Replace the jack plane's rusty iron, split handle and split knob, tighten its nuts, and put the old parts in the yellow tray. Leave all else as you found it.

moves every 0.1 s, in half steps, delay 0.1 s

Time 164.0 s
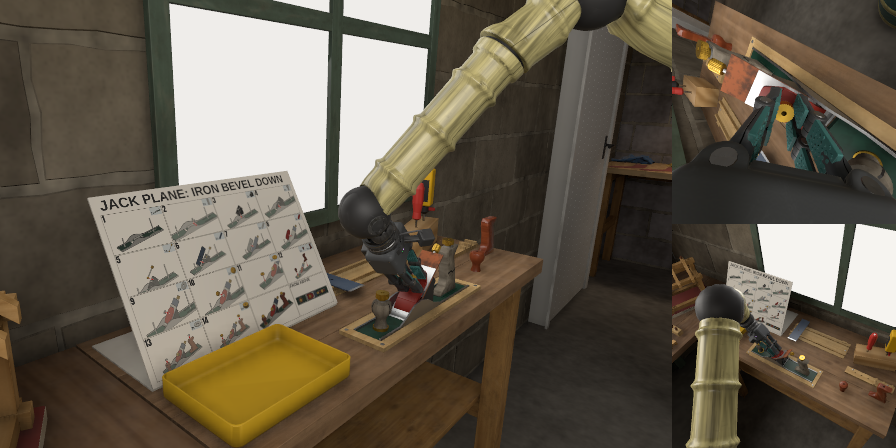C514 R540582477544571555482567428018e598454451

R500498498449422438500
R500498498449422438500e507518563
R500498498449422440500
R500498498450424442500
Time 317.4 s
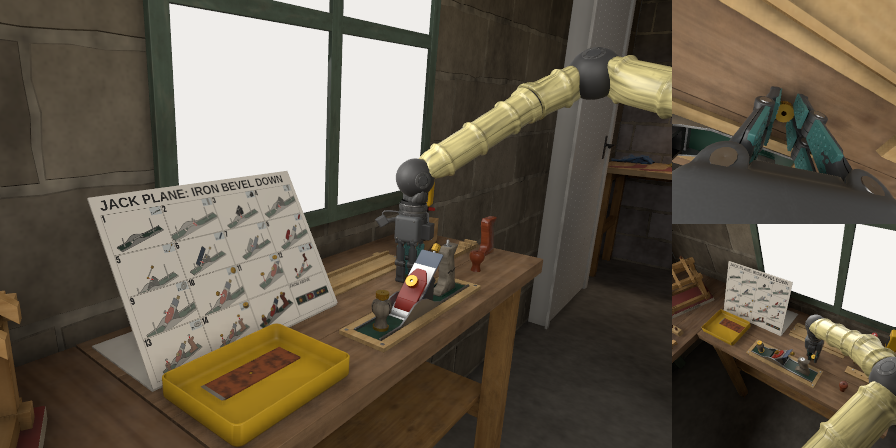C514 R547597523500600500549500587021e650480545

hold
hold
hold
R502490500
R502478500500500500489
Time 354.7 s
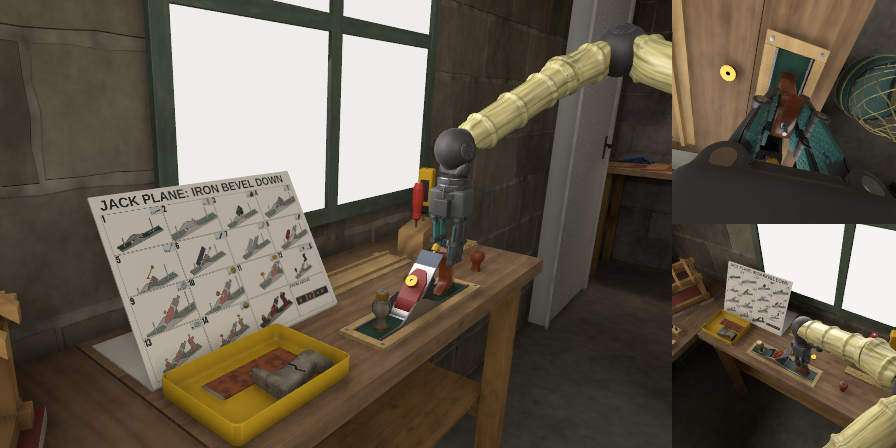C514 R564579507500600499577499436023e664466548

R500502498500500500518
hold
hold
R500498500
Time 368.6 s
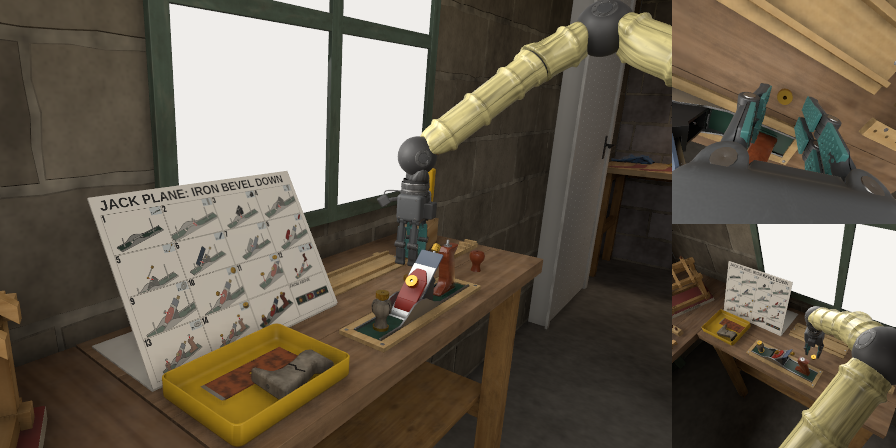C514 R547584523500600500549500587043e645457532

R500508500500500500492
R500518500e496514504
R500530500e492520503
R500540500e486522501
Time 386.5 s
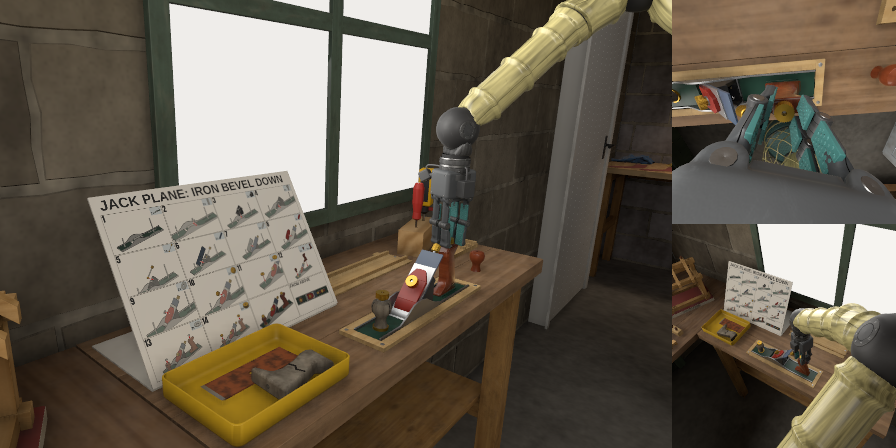C514 R564568507500600500582500558030e656435525

R500500498500388500500
R500500496500396500482e519546542
R500500498500436500500
R502500500500478500500
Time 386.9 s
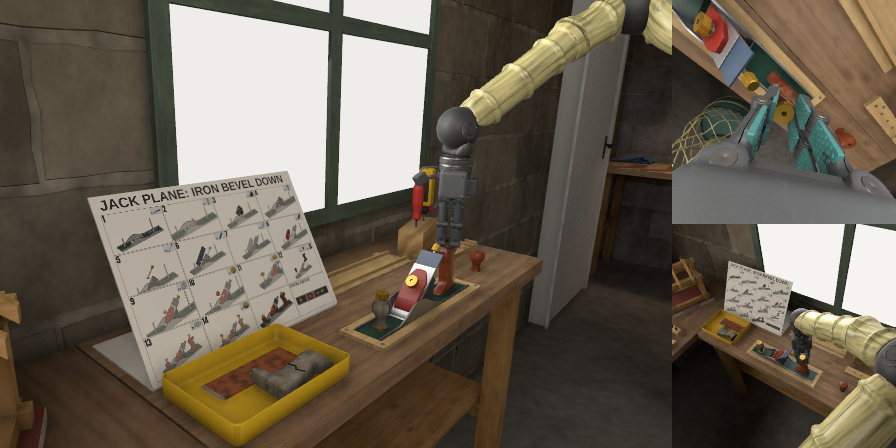C514 R564568506499600501517499598020e661445535

hold
R500500500500508500500
R500500500500548500500
R500500498500590500490
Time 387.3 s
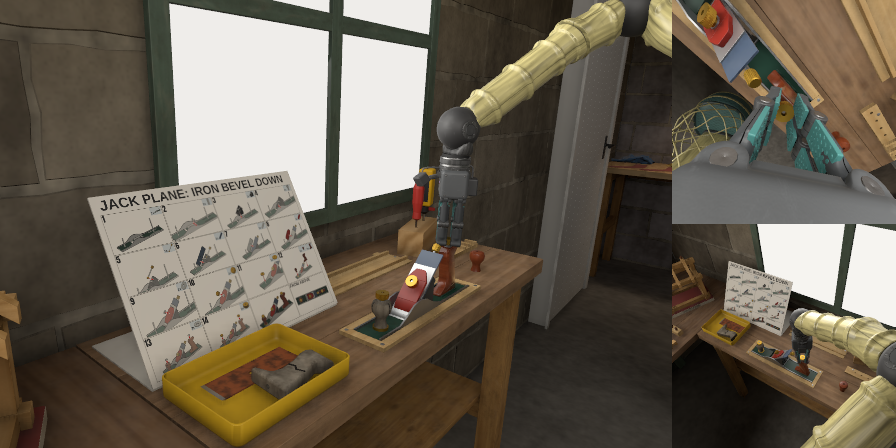C514 R564568506499600501519499598019e662446536

R500500498500610500500e479458460
R500500498500614500500
R502500500500614500500
R502500498500612500500
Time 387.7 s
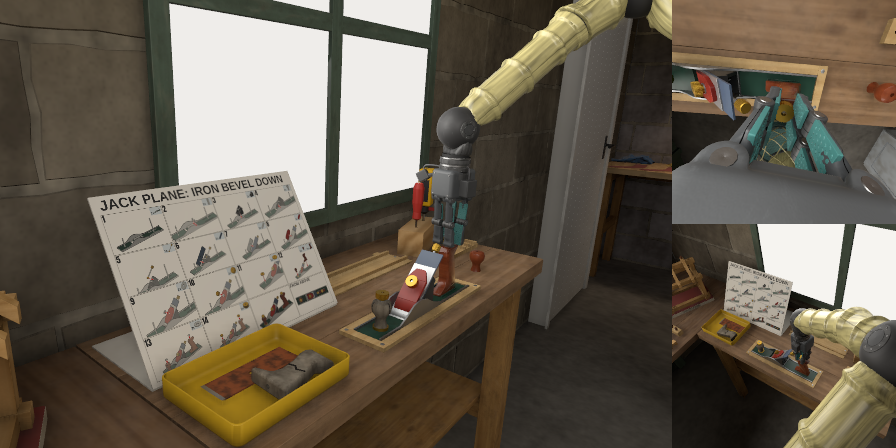C514 R564568507499600500584501554019e658437528

R500500498502612498500
R500502498502614498500e465458431
R500502498502612498500
R500500498502612498500
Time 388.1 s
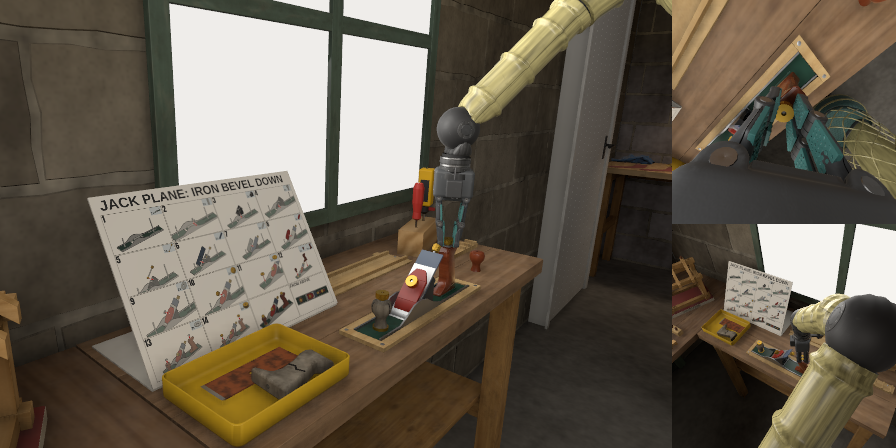C514 R564568507499600500593501462019e650426512

R500502498502612498500
R500502498502612498500
R500502498502612498500
R500502498502612498500
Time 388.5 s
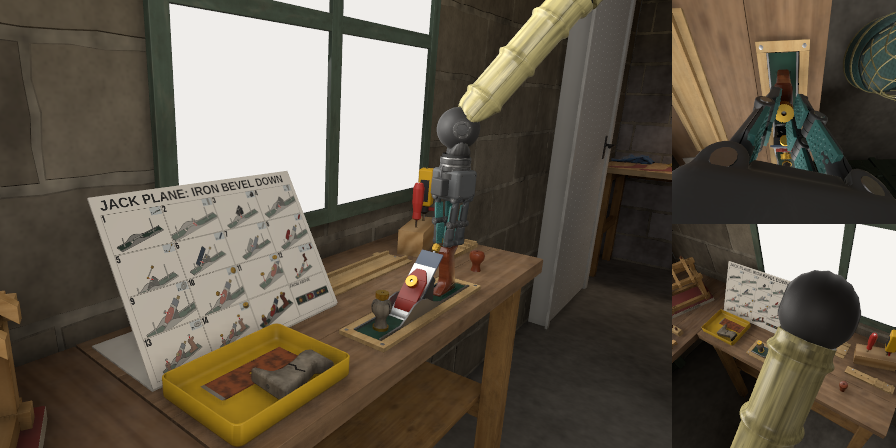C514 R564568507499600500543500410019e644420499

R500502498502612498500
R500502498502612498500
R500502498502612498500
R500502500500612498500
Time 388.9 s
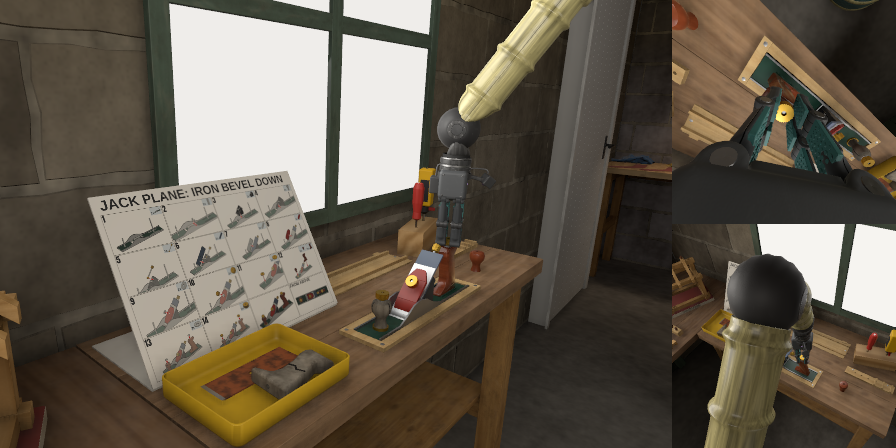C514 R564568506499600500461500408019e636417482

R500502500500612498500
R500502500502610498500
R500502500502610498500
R500502500500612498500
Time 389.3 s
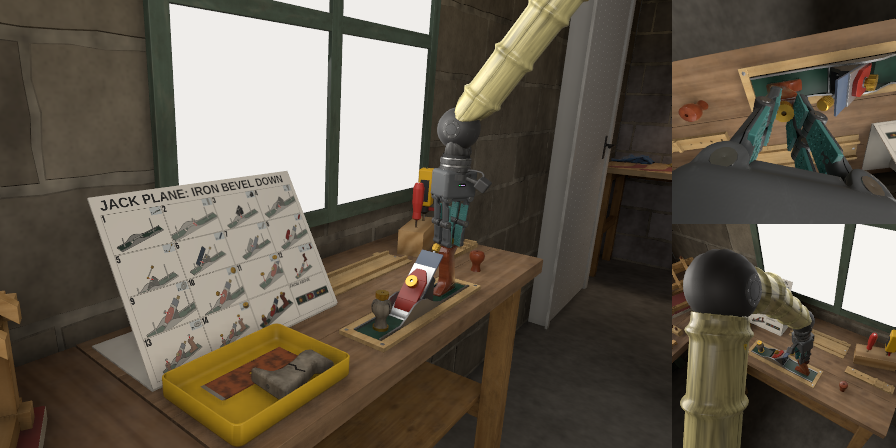C514 R564568506499600500405499468019e628417465

R500502500500612498500
R500502500500612498500
R500502500500612498500
R500502500500604498500
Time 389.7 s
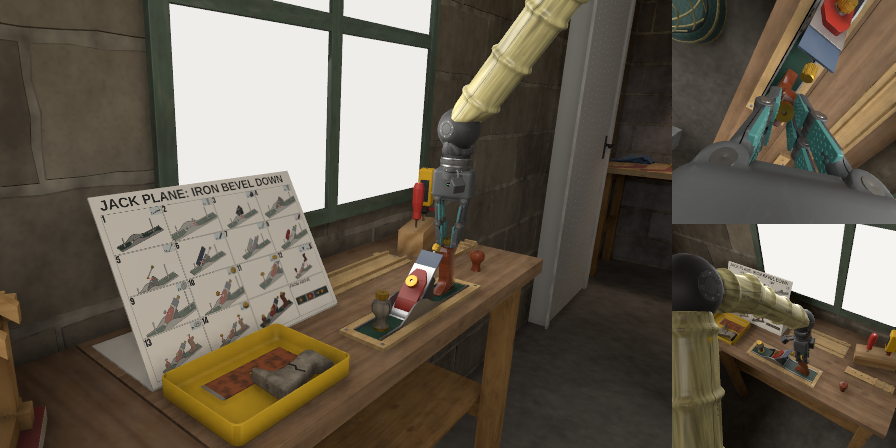C514 R564568506499600500413499550019e620421448

R500500500500566498500
hold
hold
hold
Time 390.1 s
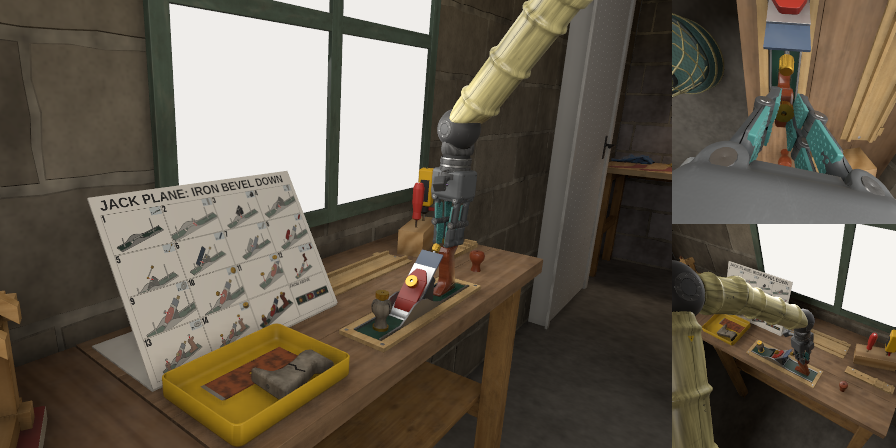C514 R564568506499600500440499580019e616425438

R500500500500498498510
hold
hold
hold
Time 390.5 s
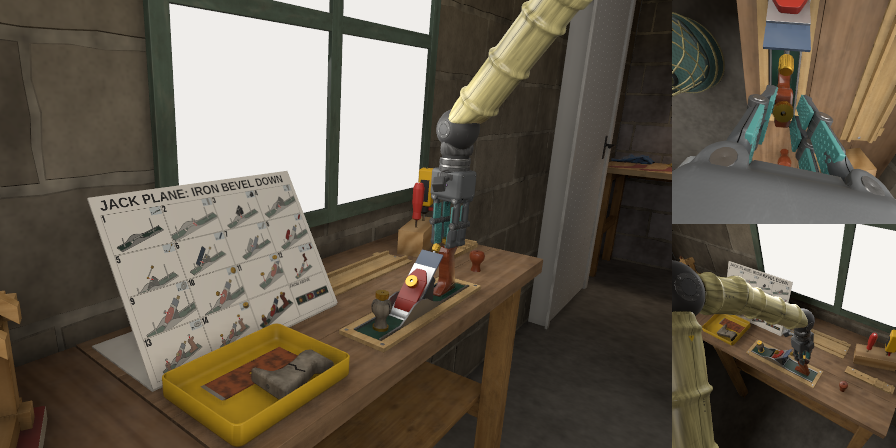C514 R564568507499600500439499580029e615426438

R502500498500474500500
R502500498500430500500
R502500500500400500500
R500500500500390500500
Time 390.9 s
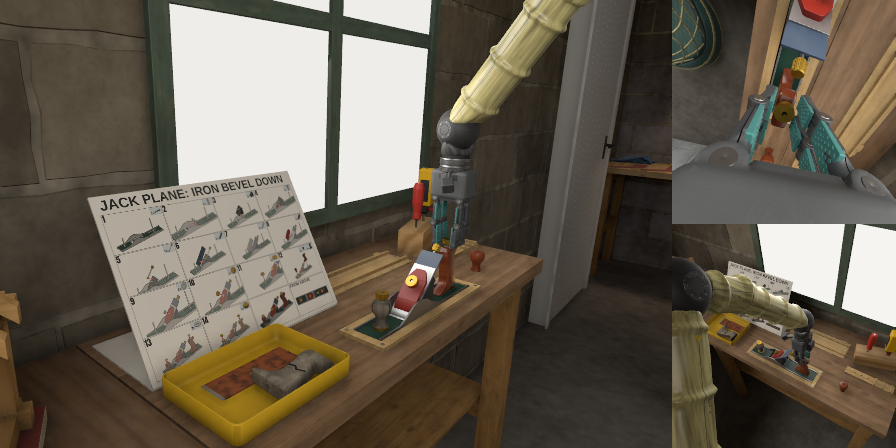C514 R565568506500600501411499545029e619422446

R500498500500388500500
R500498498500386500500
R500498498500388500500
R500500500498390500500
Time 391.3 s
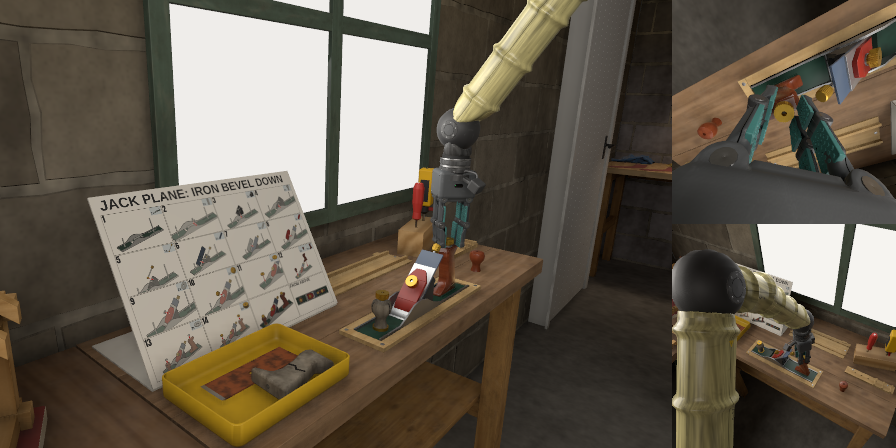C514 R564568506500600501404500473029e625418459

R500500500498388500500
R500500500500388500500
R500500498500390500500
R500498498500390500500
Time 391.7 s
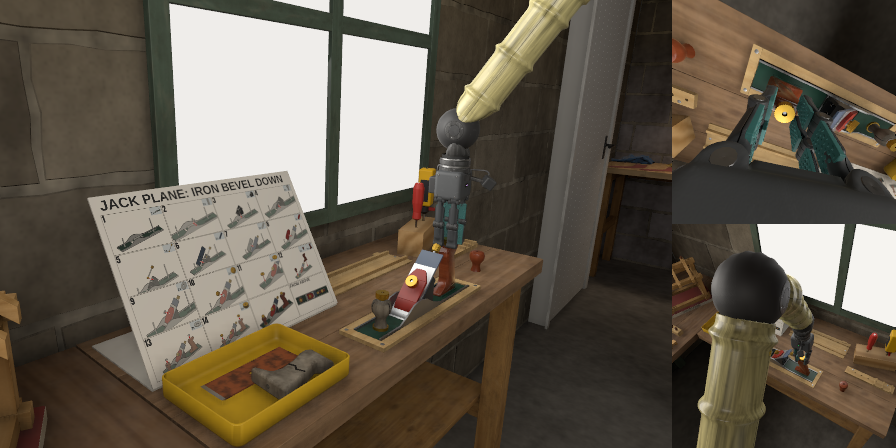C514 R564568507500600501456500410029e633417476

R500498498500388500500
R500500500500388500500
R500500500498390500500
R500500498498388500500
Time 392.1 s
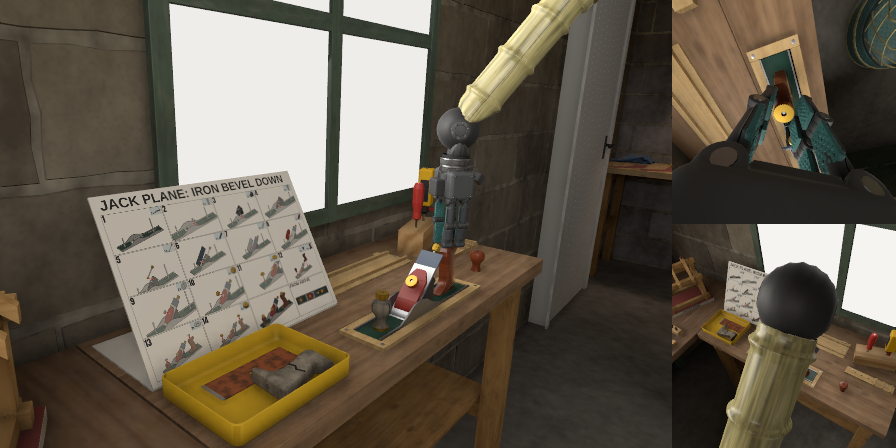C514 R564568506500600501547501412029e643420496

R500500498500388500500
R500500500500390500500e538536581
R500500498500388500500
R500500500500388500500
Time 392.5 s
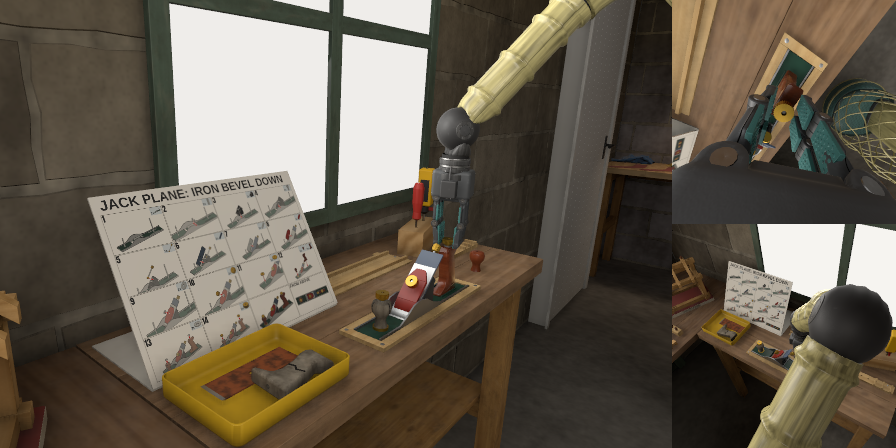C514 R564568506500600501595500467029e649425509

R500500500500390500500
R500500498498390500500
R500498498498388500500
R500498500500388500500
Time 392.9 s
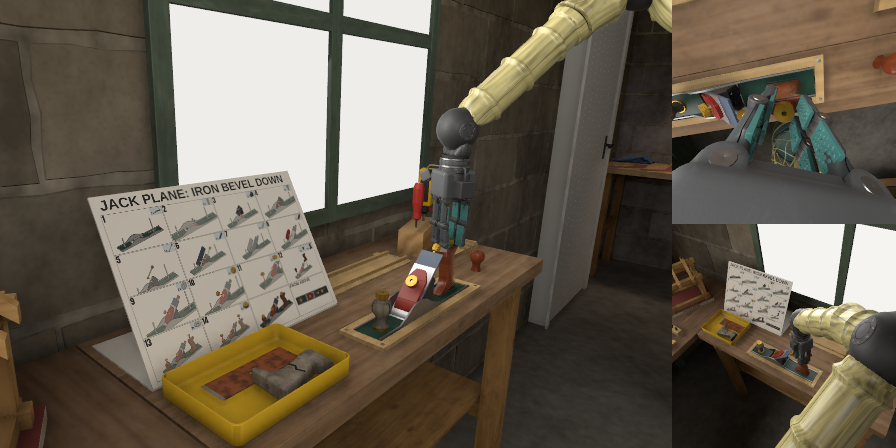C514 R564568506500600500587500549029e656434524

R500500498500388500500e522550550
R500500498500388500500
R500500498500414500483
R500500498500458500500
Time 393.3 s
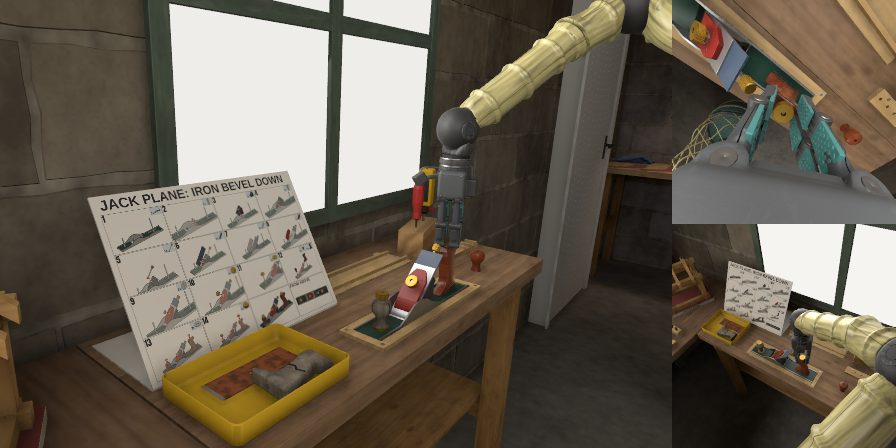C514 R564568507499600501523499597029e661444535

hold
hold
R500498498500528500500
R500498498500572500500e490476479
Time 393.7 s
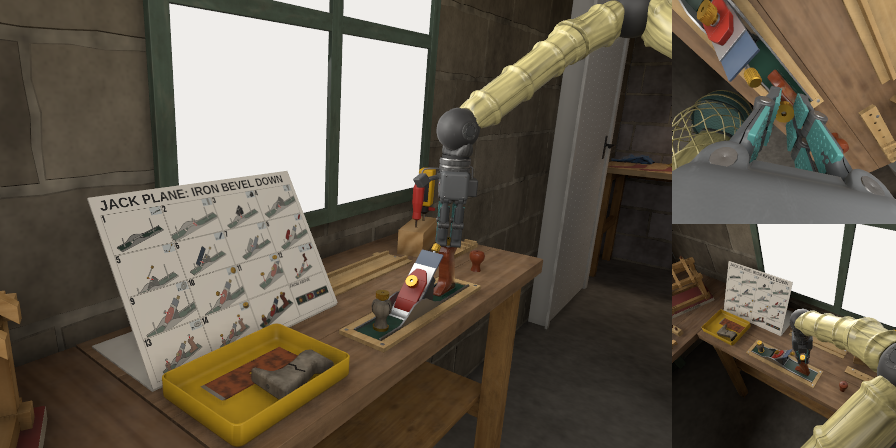C514 R564568507500600501520499598019e661445536

R500498498500602500490
R500498498500612500500
R500498498500612500500
R500498498502612500500
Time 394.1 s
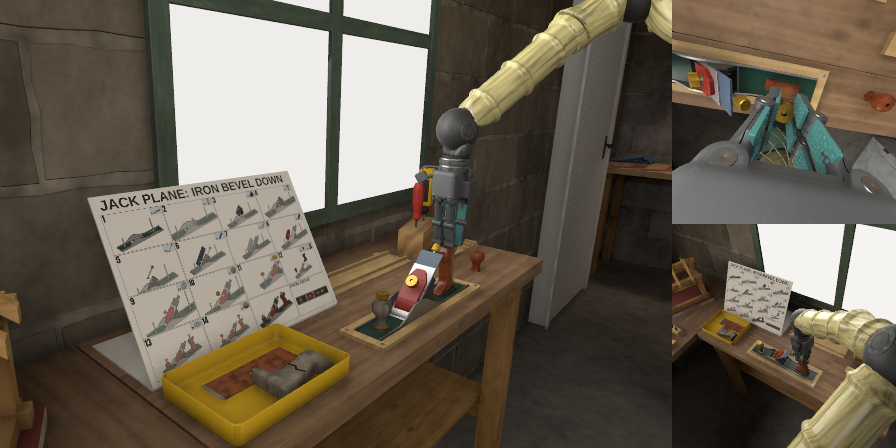C514 R564568507500600500585500553018e657437527

R500498498502612500500e472454442
R500498498502612500500
R500498498502612500500
R500498498502612498500
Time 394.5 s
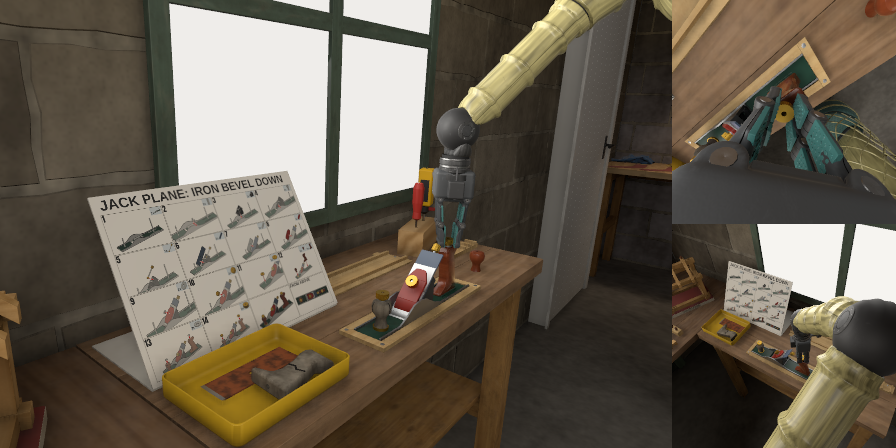C514 R564568507499600500598501482018e653430518

R500498498502612498500
R500498498502612498500
R500498498502612498500
R500500498502612498500
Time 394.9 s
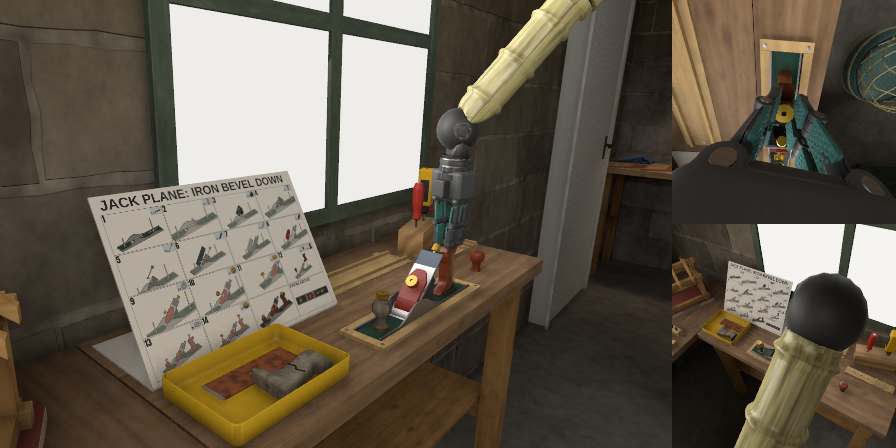C514 R564568507499600500543500410018e643420497

R500500498502612498500
R500500498502612498500
R500500498500610498500
R500500498500610498500
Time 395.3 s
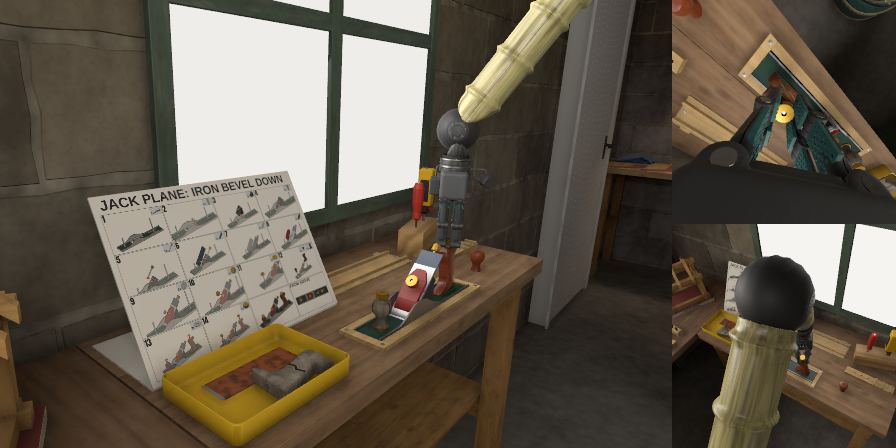C514 R564568507499600500470500405018e637417484

R500500498502612498500
R500500498502612498500
R500500498500612498500
R500500498500610498500
